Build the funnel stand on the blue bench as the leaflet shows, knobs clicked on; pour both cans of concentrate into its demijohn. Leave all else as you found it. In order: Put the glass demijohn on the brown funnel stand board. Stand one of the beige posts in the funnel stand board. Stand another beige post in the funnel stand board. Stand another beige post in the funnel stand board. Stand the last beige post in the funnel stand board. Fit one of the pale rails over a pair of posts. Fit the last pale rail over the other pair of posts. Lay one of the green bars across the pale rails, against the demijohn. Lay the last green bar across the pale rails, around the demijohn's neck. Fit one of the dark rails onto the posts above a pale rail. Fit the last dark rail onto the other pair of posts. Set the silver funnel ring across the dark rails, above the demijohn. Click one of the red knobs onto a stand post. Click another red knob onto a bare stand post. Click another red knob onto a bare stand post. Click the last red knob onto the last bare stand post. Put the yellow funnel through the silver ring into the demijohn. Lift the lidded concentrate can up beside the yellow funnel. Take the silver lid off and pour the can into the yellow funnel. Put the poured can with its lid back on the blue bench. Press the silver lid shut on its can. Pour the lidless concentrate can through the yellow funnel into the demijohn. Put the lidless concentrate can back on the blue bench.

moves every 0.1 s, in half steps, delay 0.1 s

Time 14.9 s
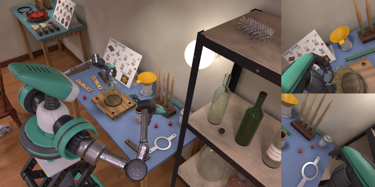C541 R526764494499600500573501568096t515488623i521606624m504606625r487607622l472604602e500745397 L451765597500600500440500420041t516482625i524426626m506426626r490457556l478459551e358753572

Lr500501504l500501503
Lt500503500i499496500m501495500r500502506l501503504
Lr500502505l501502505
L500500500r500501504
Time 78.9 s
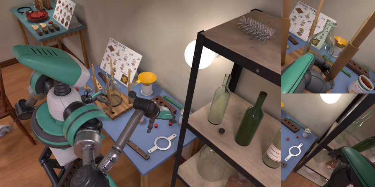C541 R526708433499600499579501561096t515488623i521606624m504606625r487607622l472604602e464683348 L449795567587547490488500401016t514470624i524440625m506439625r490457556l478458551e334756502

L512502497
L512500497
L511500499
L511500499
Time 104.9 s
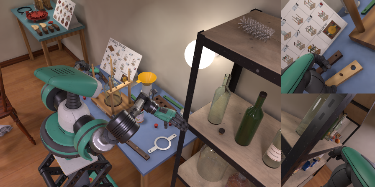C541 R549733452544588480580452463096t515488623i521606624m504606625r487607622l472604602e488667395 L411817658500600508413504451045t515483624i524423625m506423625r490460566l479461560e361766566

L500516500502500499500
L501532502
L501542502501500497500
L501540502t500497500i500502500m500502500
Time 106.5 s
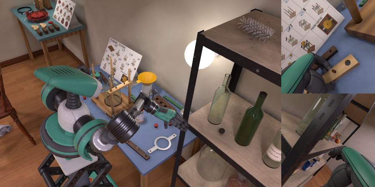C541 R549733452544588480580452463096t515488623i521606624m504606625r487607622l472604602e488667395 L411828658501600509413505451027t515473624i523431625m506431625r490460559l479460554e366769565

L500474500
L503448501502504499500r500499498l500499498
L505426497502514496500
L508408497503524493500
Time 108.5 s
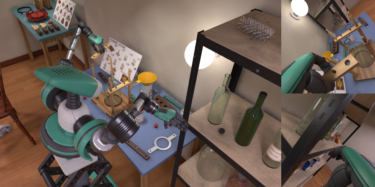C541 R549733453544588480580452463096t515488623i521606624m504606625r487607622l472604602e488667395 L428734636515598508416509553027t515473624i523431625m507431625r490458556l478458551e378731582

L517448405498536508500e462466495
L515474409497534507500e461480493
L512502423497528507500e467496494
R500498500 L508524448496520505500e474508494
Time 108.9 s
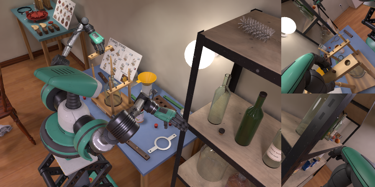C541 R549733452544588480580452463096t515488623i521606624m504606625r487607622l472604602e488667395 L431728617511599505431503572027t515473624i523431625m507431625r490458556l478458551e370726581

L505538472497512502500e477510494
L503536491
L501520497
hold
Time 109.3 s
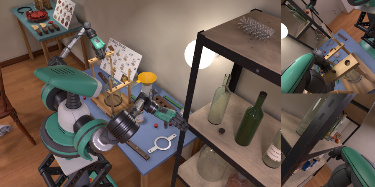C541 R549733452544588480580452463096t515488623i521606624m504606625r487607622l472604602e488667395 L431734615510599504433504575027t515473624i523431625m507431625r490458556l478458551e367728580

hold
hold
L500512500497500499500
L500524500496498498500
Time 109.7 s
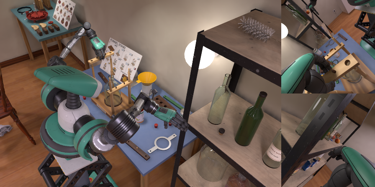C541 R549733452544588480580452463096t515488623i521606624m504606625r487607622l472604602e488667395 L431734614511599503433505575027t515473624i523431625m507431625r490458556l478458551e366728580

L500534500
L499534498
L499530498
L500520500
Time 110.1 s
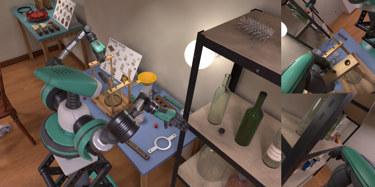C541 R549733452544588480580452463096t515488623i521606624m504606625r487607622l472604602e488667395 L431742614511599502433506574027t515473624i523431625m507431625r490458556l478458551e363730579

L500510500
hold
hold
hold
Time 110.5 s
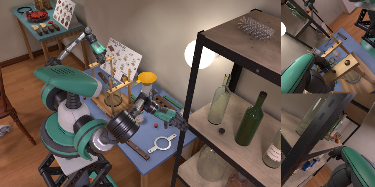C541 R549733452544588480580452463096t515488623i521606624m504606625r487607622l472604602e488667395 L431743615511599502433506574027t515473624i523431625m507431625r490458556l478458551e362730578

L497502499
L497506499502500499500
L497508499
L498510501
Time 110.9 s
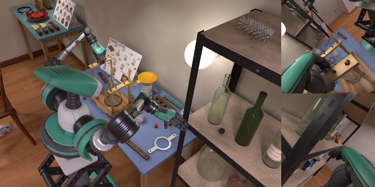C541 R549733452544588480580452463096t515488623i521606624m504606625r487607622l472604602e488667395 L431744615512599503433506574027t515473624i523431625m507431625r490458556l478458551e361730578

L498510501
L500510500
L500508500
hold
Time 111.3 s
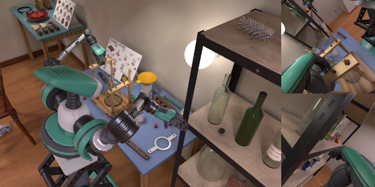C541 R549733452544588480580452463096t515488623i521606624m504606625r487607622l472604602e488667395 L431746615512599503433506574027t515473624i523431625m507431625r490458556l478458551e361730578

hold
hold
L499514498500502500500
L501530497
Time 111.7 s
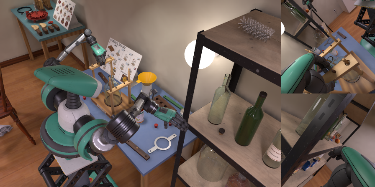C541 R549733452544588480580452463096t515488623i521606624m504606625r487607622l472604602e488667395 L431747615512599503433506574027t515473624i523431625m507431625r490458556l478458551e360730577

L502546499
L502552499
L499556498
L499556498
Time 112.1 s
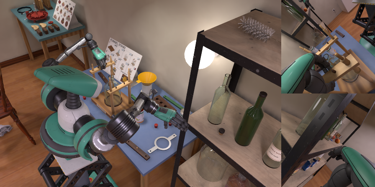C541 R549733452544588480580452463096t515488623i521606624m504606625r487607622l472604602e488667395 L431757615512599503433506574027t515473624i523431625m507431625r490458556l478458551e357731576

L500552500
L500544500
L500530500
L502520499
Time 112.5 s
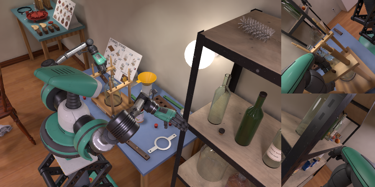C541 R549733452544588480580452463096t515488623i521606624m504606625r487607622l472604602e488667395 L431766615512599503433506574027t515473624i523431625m507431625r490458556l478458551e356732575

L501514497
L499512498
L500506500
hold
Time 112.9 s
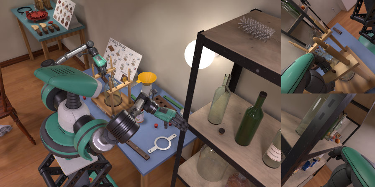C541 R549733452544588481580452463096t515488623i521606624m504606625r487607622l472604602e488667395 L431769615512599503433506574027t515473624i523431625m507431625r490458556l478458551e355732575

L500500500
hold
hold
Lt501492498i500504499m499504498
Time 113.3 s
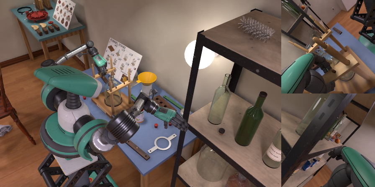C541 R549733452544588480580452463096t515488623i521606624m504606625r487607622l472604602e488667395 L431769615512599503433506574027t515473624i523431625m507431625r490458556l478458551e355732575

L500498500t499500500i500501500m500501500
Lt500501500i500499500m500499500
Lt500501500i500498500m500498500
Lt500501500i500497500m500497500
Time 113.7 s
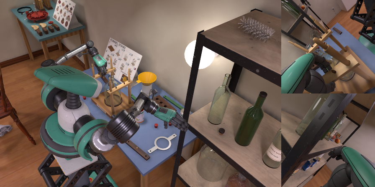C541 R549733452544588480580452463096t515488623i521606624m504606625r487607622l472604602e488667395 L431769615512599503433505574031t515475624i524430625m506430625r490458556l478458551e355732575

Lt500502500i500497500m500497500
Lt500507500i500494500m500494500r500500503l500501503
Lt500507500r500501504
Lr501503504l501502506
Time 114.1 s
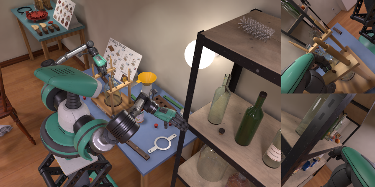C541 R549733452544588480580452463096t515488623i521606624m504606625r487607622l472604602e488667395 L431769615512599503433506574043t515482624i524423625m506423625r490459559l478460554e356732575

Lr500501505l501501503
R491494501504502502500e502506492 L499488498r500500504l500500503
R475484505508502504500e509518474 L496466498r500499503l500500502
R451468507515502507500e511530456 L494446499500496500500r500500502
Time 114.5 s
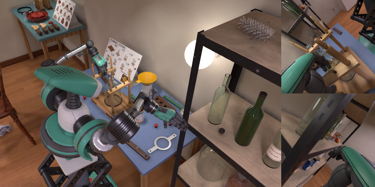C541 R546731453542589483580455461096t515488623i521606624m504606625r487607622l472604602e489669393 L431764615512599503433506574045t515483624i524423625m506423625r490459564l478460558e355732575

R430454505520502508500e498526448 L493440497499490498500r500500502l501500502
R422440493518502509500 L494440499499480498500
R427426480513502508500 L496440501499470498500r500500501l500500501
R444416466 L498444501499464498500
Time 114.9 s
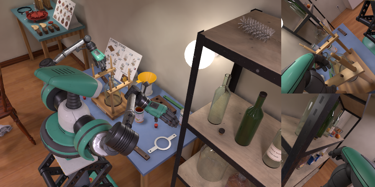C541 R531718452537593494582464455096t515488623i521606624m504606625r487607622l472604602e486673383 L430752615512599504422507563045t515483624i524423625m506423625r490459566l478460559e353729574

R465410456498500501500 L500448500499460498500
R483408448491498497500e448510460 L502454499499460498500
R496410445483498493500e445504470 L502456499500460500500
R502422450479500490500 L502460499502460499500
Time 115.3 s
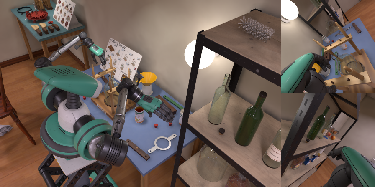C541 R529702443539591489582460458096t515488623i521606624m504606625r487607622l472604602e476676374 L430744614511599506409508542045t515483624i524423625m506423625r490459566l478461559e348725571

R504442463482500491500 L502462499501460497500
R506464477485500493500 L503464498501460497500
R504484488 L503466498501460497500
L503470498502464499500
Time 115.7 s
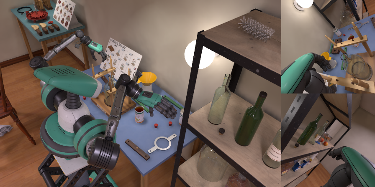C541 R529693437543588480580452463096t515488623i521606624m504606625r487607622l472604602e473676372 L431737614510599509401509515045t515483624i524423625m506423625r490459566l478461559e343721567

L502478499502472499500
L502486499502484499500
hold
L502498499500498500500
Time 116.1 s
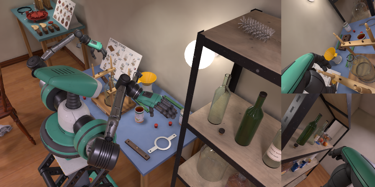C541 R529693437543588480580452463096t515488623i521606624m504606625r487607622l472604602e473676372 L431734614510599511400509501045t515483624i524423625m506423625r490459566l478461559e341720566

hold
R500498500 L500500500
B500500499
B501500492
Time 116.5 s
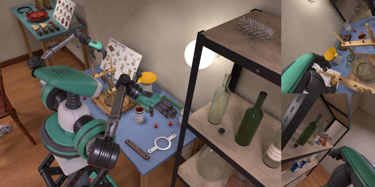C541 R529693437543588480580452463096t515488623i521606624m504606625r487607622l472604602e473676372 L431734614509599511400509501045t515483624i524423625m506423625r490459566l478461559e341720566

B503501479
B505501463
B507502449
B509502437
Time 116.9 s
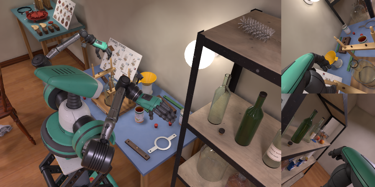C541 R527693425541588475575452454096t515488623i521606624m504606625r487607622l472604602e466676369 L450734613511599510401509512045t515483624i524423625m506423625r490459566l478461559e352720573

B510503429
B510502424
B510502422
B510502424
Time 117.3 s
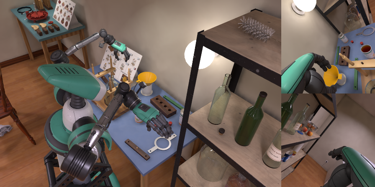C541 R521693405535588467563452439096t515488623i521606624m504606625r487607622l472604602e449676362 L485734604512599507406509533045t515483624i524423625m506423625r490459566l478461559e380720586

B509502430
B508502440
B507502453
B505502468
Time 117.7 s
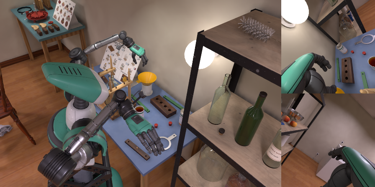C541 R514693391530588462554452431096t515488623i521606624m504606625r487607622l472604602e434676360 L507734594513599506412509546045t515483624i524423625m506423625r490459566l478461559e405720592

B502501484
hold
hold
hold
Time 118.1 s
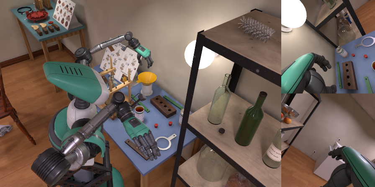C541 R512693389529588462552452429096t515488623i521606624m504606625r487607622l472604602e432676360 L511734592513599505413509549045t515483624i524423625m506423625r490459566l478461559e409720593

hold
hold
L500484491501492503500
L497466479502484505500
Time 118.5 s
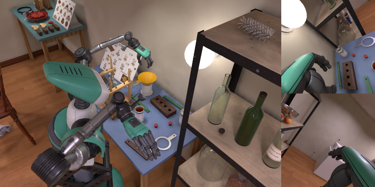C541 R512693389528588462552452429096t515488623i521606624m504606625r487607622l472604602e432676360 L511732591512599506411508546045t515483624i524423625m506423625r490459566l478461559e409720593

L496446462504474509500
L497434452506466510500
L498426445506462510500
L499424444505462512500
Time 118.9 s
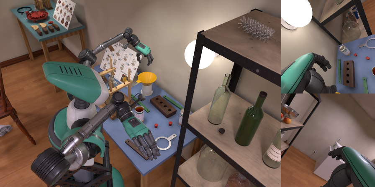C541 R512693389529588462552452429096t515488623i521606624m504606625r487607622l472604602e432676360 L510721583505599510404502528045t515483624i524423625m506423625r490459566l478461559e420725594

L501422440505462512500e638510488
L502420438507462513500e620472479
L504428439508466511500e580440479
Re499498502 L504436444507472508500e537418480
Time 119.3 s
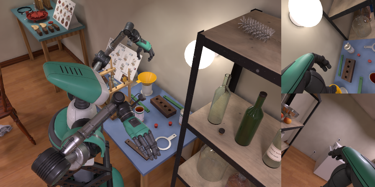C541 R512693389529588461552452429096t515488623i521606624m504606625r487607622l472604602e432676360 L510706571493599513400493503045t515483624i524423625m506423625r490459566l478461559e443721591

L503446450507476508500t500498500i500502500m500502500e509412482
L504444448507474508500i500501500m500501500e502398474
L509442442506472505500t501493499i500503499m500503499r500500499l501500499e503392463
L513438433508472506500t500497500i500504500m500504500r500501500l501500500e505386449
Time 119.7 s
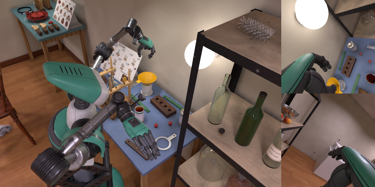C541 R512693389528588461552452429096t515488623i521606624m504606625r487607622l472604602e432676360 L511693559484597516403487481038t515479624i524425625m506425625r490460565l479461559e445701586

L521436421508470506500t500496500i500502500m500503500r500501500e512380430
L529440414510468507500t500502501i500499501m500500501r500500501e520384411
L543454410511466505500t500499500i500501500m500501500e533400398
L556478414511468505500t500501500e546426395
